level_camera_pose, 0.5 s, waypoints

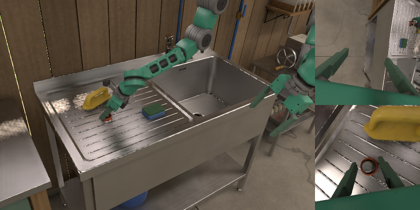R -189 766 1006, -55 83 12, 21 0 98, 57. L 366 517 695, -39 91 13, -39 -29 88, 104. Base. Camera 800, 4 57 82, 100 -6 0
R453692501445583512521500598057 L592629424461591513461471588104 B500500500

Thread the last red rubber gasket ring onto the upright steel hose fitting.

R453688501445583512521500598063
